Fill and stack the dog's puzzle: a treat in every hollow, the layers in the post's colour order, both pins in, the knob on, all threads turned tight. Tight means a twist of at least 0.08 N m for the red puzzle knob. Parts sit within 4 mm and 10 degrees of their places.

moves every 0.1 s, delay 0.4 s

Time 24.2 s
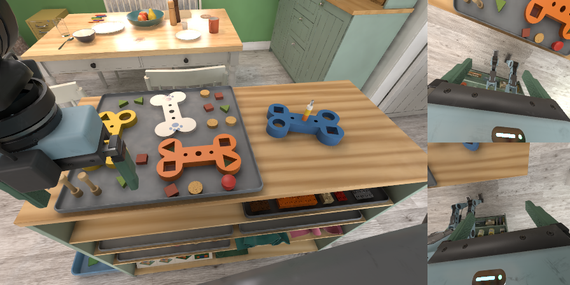C549 R620536308500600499598500522110e635500236 L456565284499600500597501523110e383521262 E487549

hold
B501498496
B504493485
B508486471
B512480457
B515474446
B517469436
B518467430
B518466428
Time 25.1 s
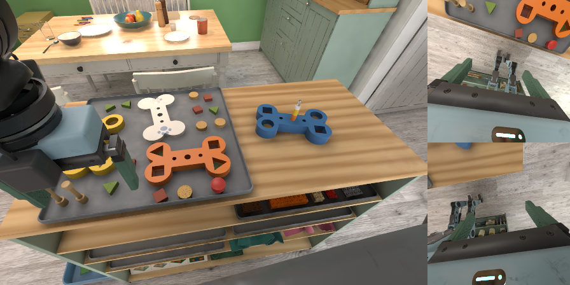C549 R621536308500600500598500522110e635500237 L456565284500600500597500523110e382522260 E487549

B518465428
B518467431
B516470436
B514474445
B511480458
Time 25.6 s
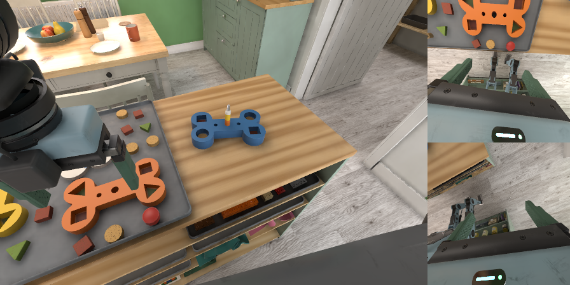C549 R620536308500600499598500522110e633500237 L456565284499600500597501523110e380521257 E487549

B508486470
B504493485
hold
hold
hold
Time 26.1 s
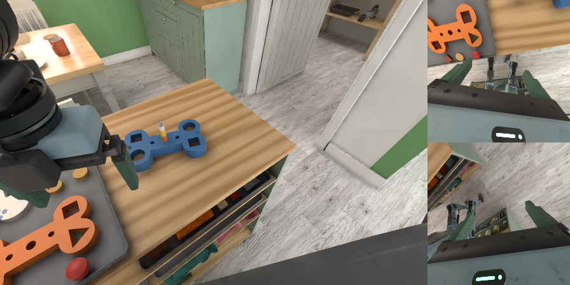C549 R620536308499600499598501522110e634500236 L455565284499600500597501523110e381521260 E487549

hold
hold
hold
hold
R499500500 L499501500
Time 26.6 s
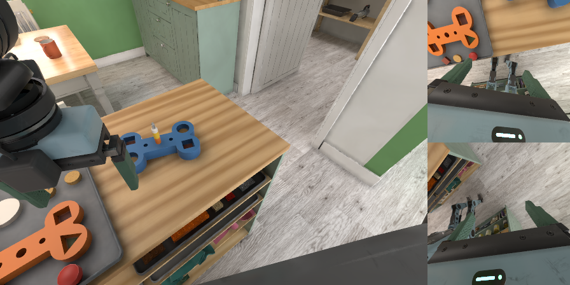C549 R620536308500600499598500522110e636500236 L456565284499600500597501523110e383521262 E487549

R495502501 L496503503500501500500
R489506503 L491507506500503500491
R479511505 L482514512500506500500
R470515507 L474520518500508500486
R462518509 L467525522500510500500
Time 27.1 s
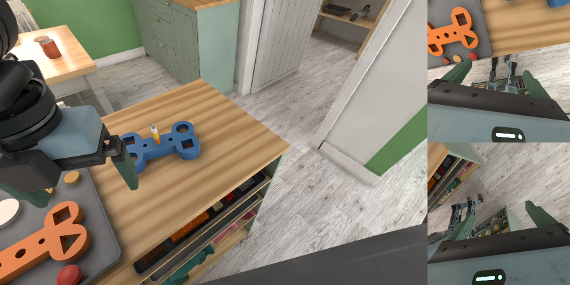C549 R620536308500600499598500522110e635500236 L455566284499600500597501522110e383522262 E487549

R458521510 L464527524500511500489
R457522510 L464528525501511500500
R457522510e488488522 L464528525501511500490
R456522510501500501500e484485524 L464528525501511500500
R456521510 L464528525500511500489
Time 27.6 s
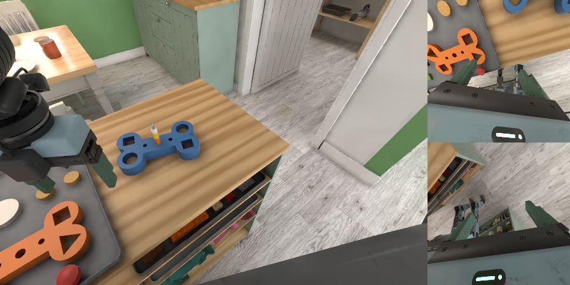C549 R605544312500600499598500522110e634499241 L442575292499600500600501509084e377530257 E487549

R460519510 L464528525500512500500
R466517509 L465529525501512500494e496510494
R476512506 L468528522501510500500
R485507503 L474525518501509500500
R493503501 L483521511501507501500
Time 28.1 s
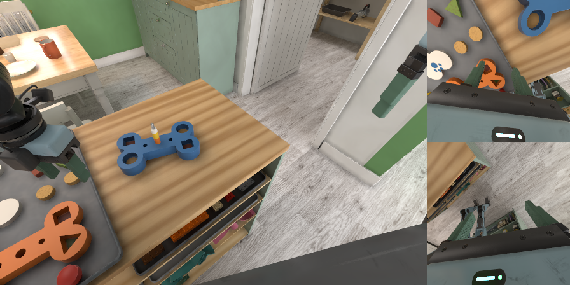C549 R582556317501600500598499522110e627492254 L423591306500600499599500488059e371540251 E487549

L493514506
L498507502500501500500
hold
hold
E502500
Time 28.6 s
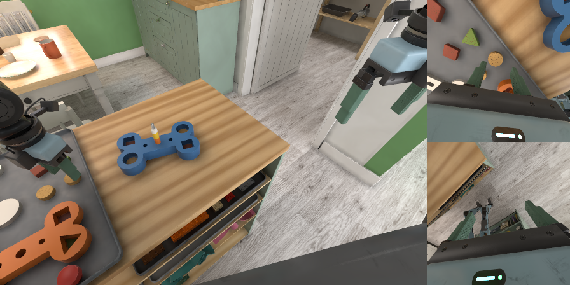C549 R572561320500600500598500522110e620488262 L409605315500600500596500472053e370546249 E487549

E517499
E544498
E578496
E610494
E631493
E639493
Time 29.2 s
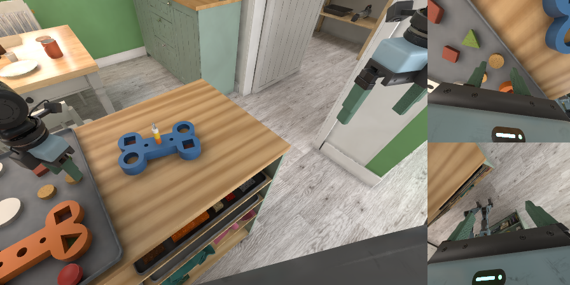C549 R574561318500600500598500520110e621488260 L410606317500600500595500470053e370547252 E488549

E634493
E615494
E585496
hold
hold
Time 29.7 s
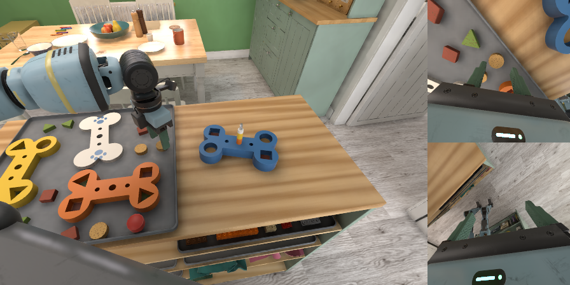C547 R609561266500600500594500465110e618489191 L469606351500600500565500424053e401547317 E520547

hold
hold
hold
hold
hold
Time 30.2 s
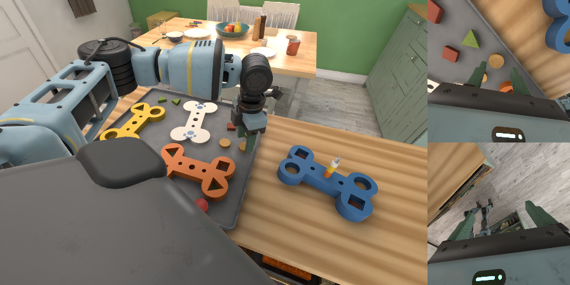C546 R613561216500600500570500429110e590489145 L523606353500600500526500404053e447547351 E545546

L501502502
L502505504
L502510505501501500500
L501513504
L500512502
L500508501
hold
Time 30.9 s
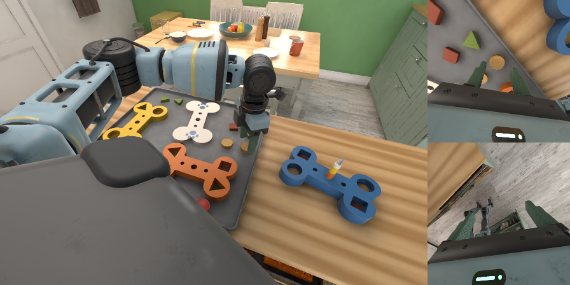C546 R613561215500600500570500428110e589489145 L525607354500600500526500403053e448548352 E546546

L500501500
L500500499500500500480
hold
L500500500
hold
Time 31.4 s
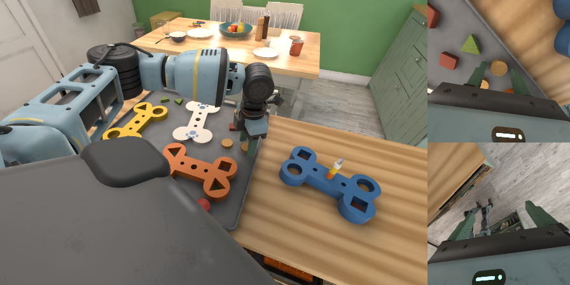C546 R613561215500600500570500428110e589489145 L525612355500600501525501403053e448550351 E546546

hold
L500494500
L501486499500499500500
L506473495500495500500
L512465489500492500500e512483500
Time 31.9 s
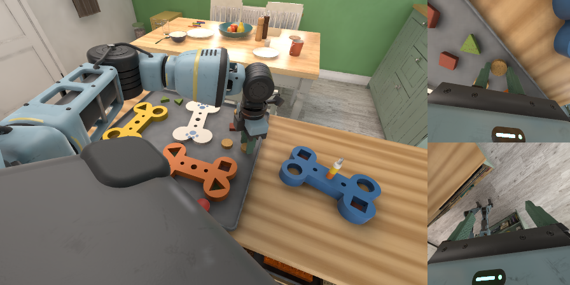C546 R613561215500600500570500428110e589489145 L525612355500600501525501403035e448550351 E546546

L523469479500490500500e523484499
L532481469499489500500e532491498
L538494464499489501500e541497495
L539502463500489500500e542500493
L536507465500490500500
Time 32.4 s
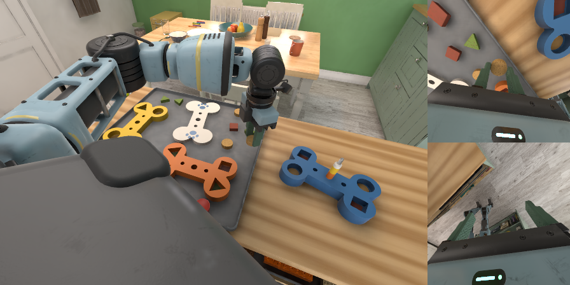C546 R613562215500600500570500428110e589489145 L529600352500600501533501406034e451546352 E546546

R500501500 L531511470500491500500
L522510480500494499500
L511510490500496499500
L504507496
hold
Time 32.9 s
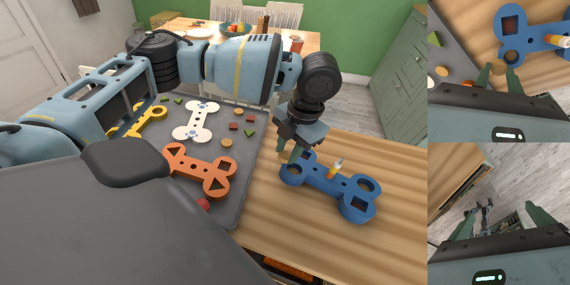C546 R613561215500600500570500428110e589489144 L548599333499600500551501414034e471543348 E546546

L500500500
hold
L500499500
L500496501
L501494503500500501500
L502498505
L503504505
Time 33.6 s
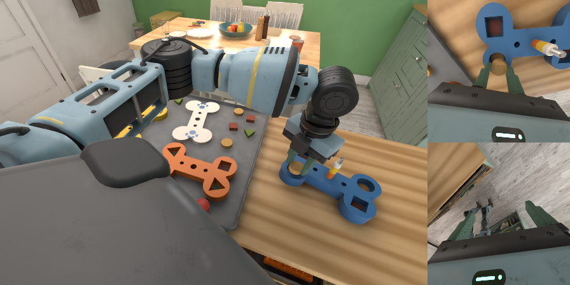C546 R613561215500600500570500428110e589489144 L553602328500600501556500417034e478546346 E546546

L502505504
hold
hold
hold
L500503499
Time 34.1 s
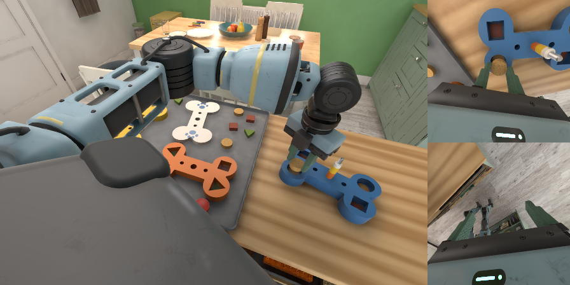C546 R613561215500600500570500428110e589489144 L554601330500600500556501417034e479545346 E546546

L500506500
L499508500
L500507500
L500507500
L500507500500500500512
hold
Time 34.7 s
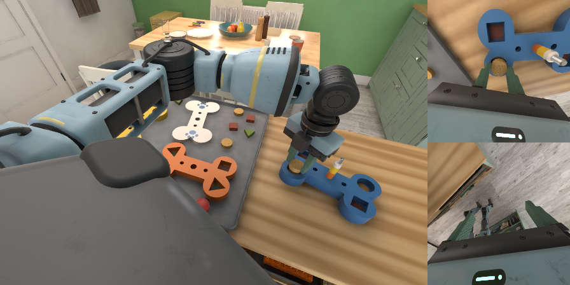C546 R613561215500600500570500428110e589489144 L554603330499600500556501417034e479546346 E546546

hold
hold
hold
hold
L500495501
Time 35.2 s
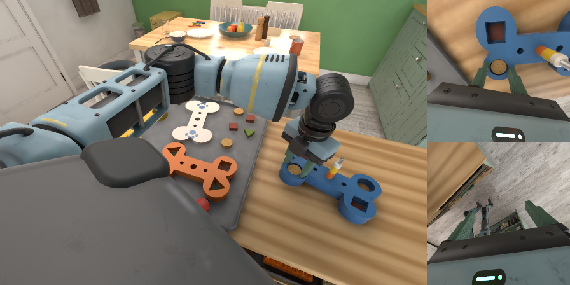C546 R613561215500600500570500428110e589489144 L554607330499600500556501417046e479548346 E546546

L498490505500498500500
L494488517500494500500e491491503
L490490530499489500500e486492505
L487493541499486500500e482495506
L484498546500484500500
L484499548501483500500
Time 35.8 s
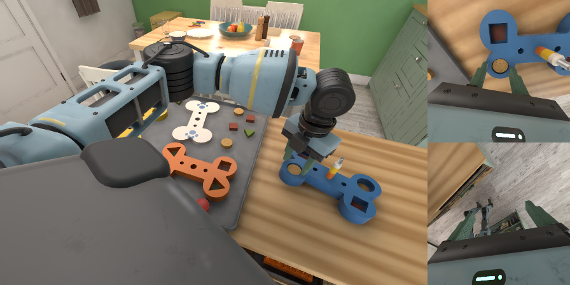C546 R613561215500600500570500428110e589489145 L553604332499600501557501418046e478547346 E546546

L483501548500483500500
L483501548500483500500
L484501548501484500500e492498502
L484501548501484500500e495497501
L484501547500484500500
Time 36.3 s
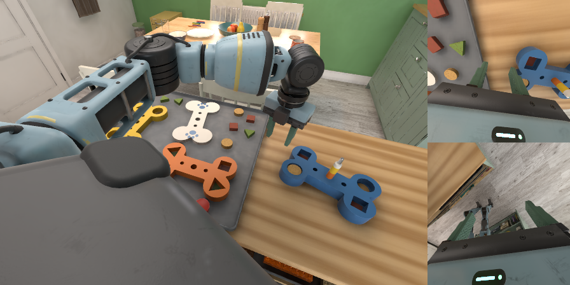C546 R613561215500600500570500428110e589489145 L545601355499600500578500438046e470545349 E546546

L485504542500485500500
L487507537501487500500
L493508524501491500500
L497508513501495500500
L499506505
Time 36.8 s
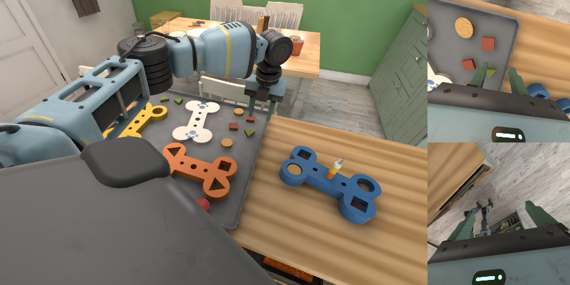C546 R613561215500600500570500428110e589489145 L536602381500600499593500464046e466545350 E546546

hold
L499500500500500500500
hold
hold
hold
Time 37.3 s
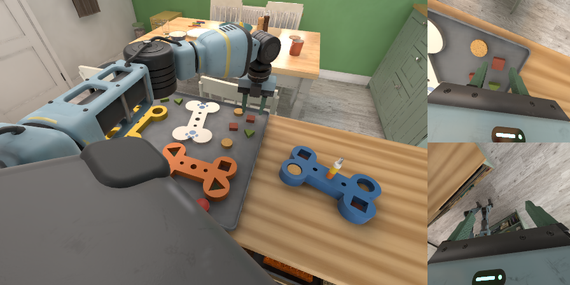C546 R613561215500600500570500428110e589489145 L533606390500600500597500476046e468548349 E546546

L500506498
L500512497
L500515498
L500513500
L500508500
hold
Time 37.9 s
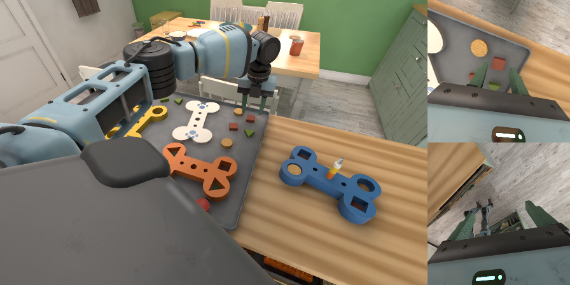C546 R613561215500600500570500428110e589489145 L533607390500600500597500476046e468548349 E546546

hold
L500500500500501499479
hold
L500500500500500500500
hold
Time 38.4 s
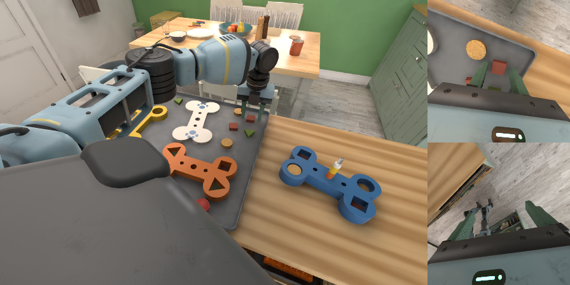C546 R613561215500600500570500428110e589489145 L533612390500600500597500476046e468551349 E546546

L501497499
L501491498
L506486491500503500497
L515484478500506500500e502489499
L523486466500509500500e508490499
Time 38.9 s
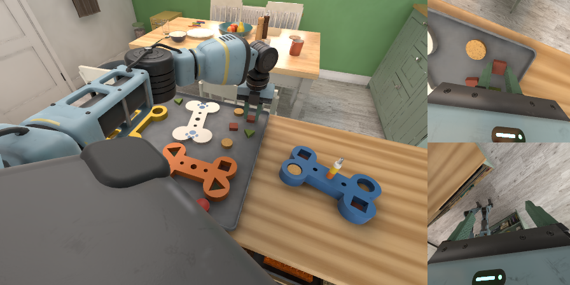C546 R613561215500600500570500428110e589489144 L533612389500600500597500475028e467551349 E546546

L527488460500511500500e513493498
L529492456500512501500e516496496
L530492456500512500500e520496495
L530493455499511500500e521497493
L529492456500511500500
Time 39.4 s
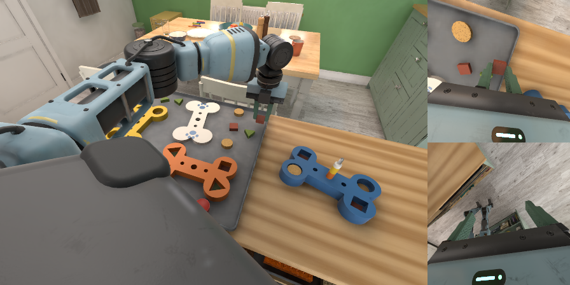C546 R613561215500600500570500428110e589489145 L540605379500600500594500465027e469547349 E546546

L529494457500511500500
L526498460499510500500
L520502470499508500500
L512506481500506500500
L506506492
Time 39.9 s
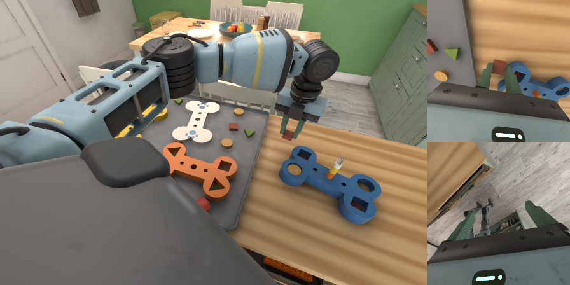C546 R613561215500600500570500428110e589489145 L556600355500600501584501446027e479545346 E546546

L502503497500501500500
hold
hold
L499503501
L499507501
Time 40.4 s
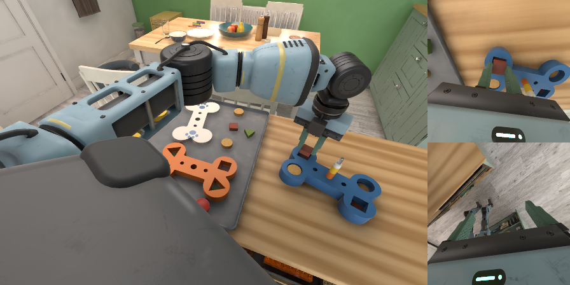C546 R613561215500600500570500428110e589489145 L564602343500600500577500437027e488546342 E546546

L500508501
L500508501e500500500
L500508500
L500506500500500500511
hold
hold
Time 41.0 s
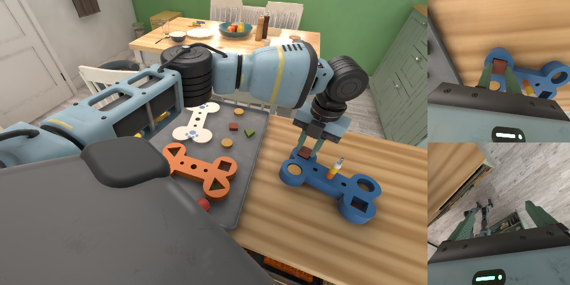C546 R613561215500600500570500428110e589489145 L564604343500600500577500437027e488547342 E546546

hold
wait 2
L498495501500499500500
L494489505500497500500
L482487514500493500500
L470490522500488500503
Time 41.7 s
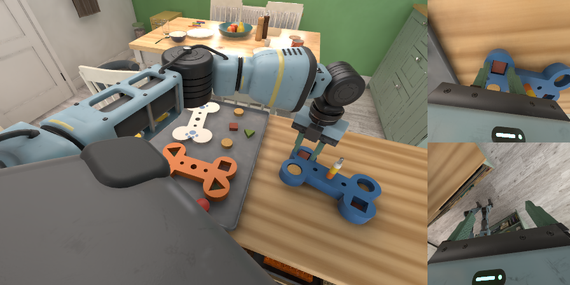C546 R613561215500600500570500428110e589489145 L564607343500600500577500437038e488548342 E546546

L461494530500485500500
L457497532500484500500e459497514
L456500533500483500500e458497511
L456500533499483500500e460498509
L456501534499483500500e459500506
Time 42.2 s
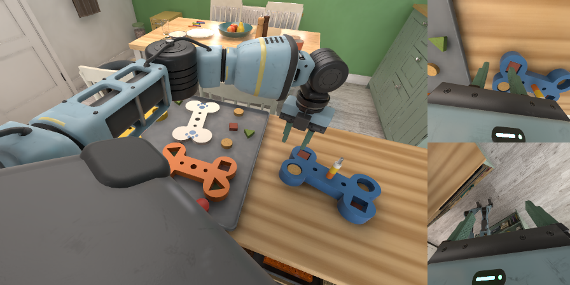C546 R613561215500600500570500428110e589489145 L554602351500600500585500448041e480546345 E546546

L456502532500483500503e462501504
L459502531500484500500
L464507526500486501500
L476509519500490500500
L488509510500494500500
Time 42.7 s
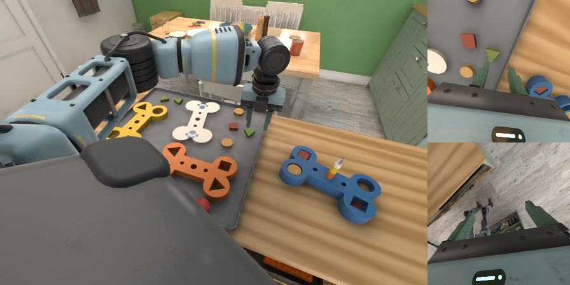C546 R613561215500600500570500428110e589489145 L530602369500600500597500477041e458545351 E546546

L495506504
hold
hold
hold
L500507500501501500500
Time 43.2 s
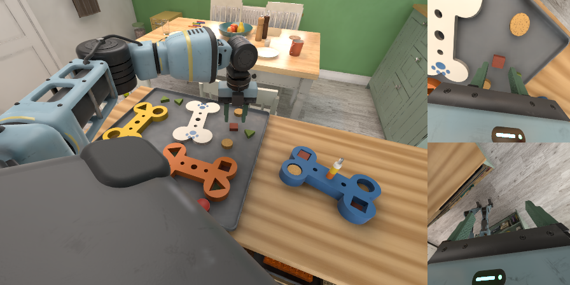C546 R613562215500600500570500428110e589489145 L517606379500600500600500497044e445547351 E546546

L501513500
L500515500
L500513500
L500508500
hold
hold
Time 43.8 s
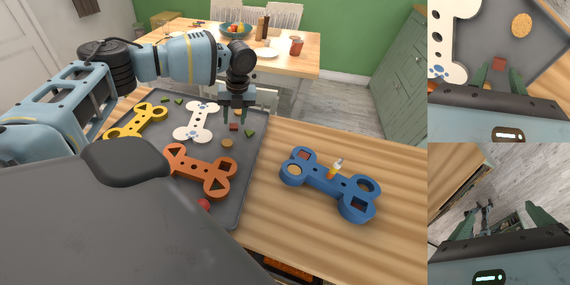C546 R613562215500600500570500428110e589489145 L516609379500600501600500496044e445548351 E546546

L500500500500501500481
hold
L500500500500500500500
hold
L500498500
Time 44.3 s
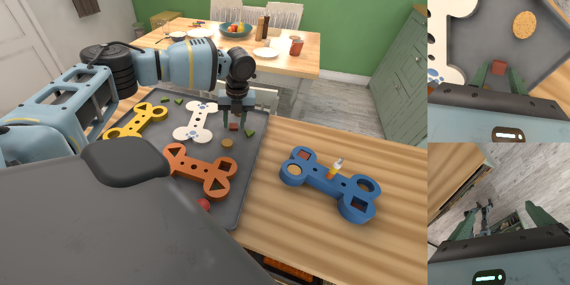C546 R613562215500600500570500428110e589489145 L516612379500600501600500496044e445550351 E546546

L500493500500500500497
L500485500500501500500
L502471498500503500500e501486501
L504459496500505500500e503481501
L510453489500507500500e506481500
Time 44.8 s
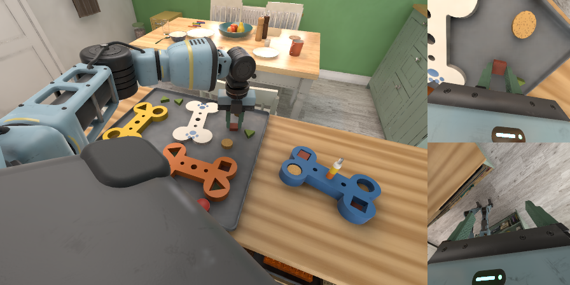C546 R613562215500600500570500428110e589489145 L516612379500600501600500495028e445550351 E546546

L516453482500508500500e512482500
L524463473500508500500e520485500
L531476466499507501500e524489498
L536485461500508500500e531492498
L538493459500508500500e532494496
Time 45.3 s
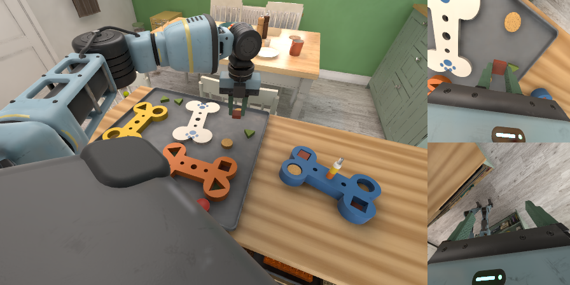C546 R613561215500600500570500428110e589489145 L519595377500600501599500488027e446543351 E546546

L537498459499507501500
L538494458500508500500
L537499458500508500500
L538496459500508499500
L537496460499507500500e540493485
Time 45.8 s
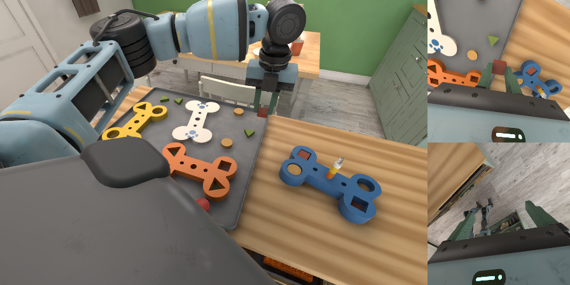C546 R613561215500600500570500428110e589489145 L533583361500600501597500475027e459537350 E546546

L537496459499507500500
L537496459500508500500
L537496459500508500500
L537500459500508500500
L537506460500508499500e536500472
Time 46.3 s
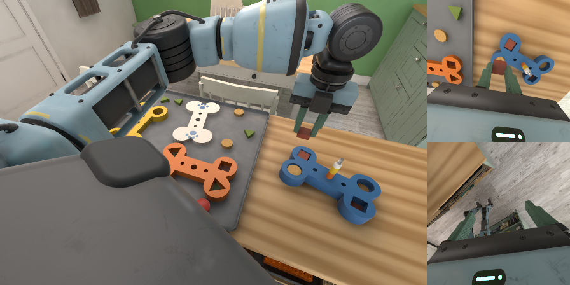C546 R613562215500600500570500428110e589489145 L556581336499600500592501460027e481535344 E546546

L531520466500507499500
L525534473500507500500
L515543483500507500500
L508543491500507499500
L503533497500505499500
